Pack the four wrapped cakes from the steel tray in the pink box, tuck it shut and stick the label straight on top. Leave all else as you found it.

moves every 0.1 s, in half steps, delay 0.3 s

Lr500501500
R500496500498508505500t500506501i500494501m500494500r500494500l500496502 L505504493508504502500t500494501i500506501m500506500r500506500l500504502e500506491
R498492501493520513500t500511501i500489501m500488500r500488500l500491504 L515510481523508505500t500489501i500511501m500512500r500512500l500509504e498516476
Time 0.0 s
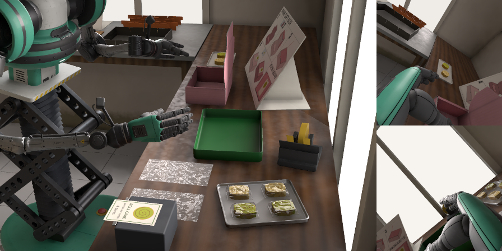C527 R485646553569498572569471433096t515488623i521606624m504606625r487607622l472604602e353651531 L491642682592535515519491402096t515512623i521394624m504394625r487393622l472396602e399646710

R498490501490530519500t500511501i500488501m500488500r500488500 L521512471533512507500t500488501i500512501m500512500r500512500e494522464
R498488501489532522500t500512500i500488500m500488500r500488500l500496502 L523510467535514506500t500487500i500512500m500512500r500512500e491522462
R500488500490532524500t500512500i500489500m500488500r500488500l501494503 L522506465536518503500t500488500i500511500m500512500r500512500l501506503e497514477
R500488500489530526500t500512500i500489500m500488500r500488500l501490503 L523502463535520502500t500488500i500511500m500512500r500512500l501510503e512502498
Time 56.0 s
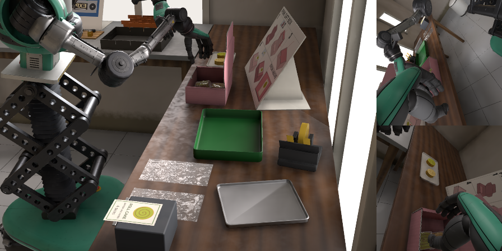C527 R505651684512599495562497578047t515516624i521578625m504578625r488578621l473580610e436630605 L476641732533594491509507599025t515473624i521434625m504434625r488433622l473431609e391578789

B496539464
B496535468
B497529473
B497524478
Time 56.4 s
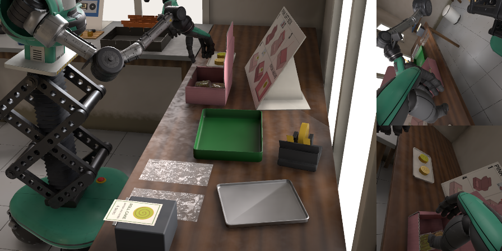C527 R507652686511599494571497570047t515516624i521578625m504578625r488578621l473580610e428630615 L483641737532594487521507597025t515473624i521434625m504434625r488433622l473431609e405578803

B498519483
B498513487
B499508492
hold
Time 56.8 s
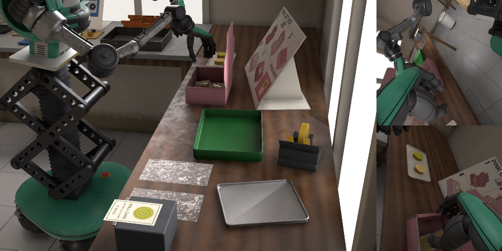C527 R508652687510599493577497564047t515516624i521578625m504578625r488578621l473580610e425630621 L488641740531594484529507596025t515473624i521434625m504434625r488433622l473431609e414578811

hold
hold
hold
hold
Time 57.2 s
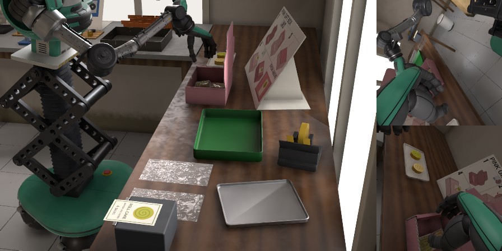C527 R508651687510599493578497563047t515516624i521578625m504578625r488578621l473580610e424630623 L489641740530594484530507595025t515473624i521434625m504434625r488433622l473431609e416578812

R504468486503512494500t500502500i500498500m500498500r500499500 L515506465t500502500i500498500m500498500r500498500l500498500
R507436471505524488500t500508500i500493500m500493500r500493500l500495499 L532514424500498500500
R512418464508532485500t500505500i500495500m500495500l500494500 L540518401t500501500
R513418466508532485500t500501500i500499500m500500499r500493500l500493500e512472471 L542516402502496499500
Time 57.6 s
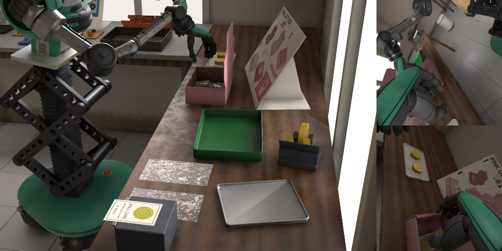C527 R508650686512599493579495561046t515516624i521577625m504577625r488578621l473580610e424630622 L490641739530594484530506595025t515474624i521433625m504433625r488433622l473431609e418580812

R512414468506532485500t500500501i500498500m500498500r500499500l500499500e517466473 L543514404
R513414470506532485500t500503500i500495500m500495500r500495500l500496500e518466483 L542516405
R515416474508532489500t500504500m500496500r500496500l500496500e520460487 L542520405499498498500
R519418472509532488500t500506500i500496500m500495500e523454488 L543522406499496498500
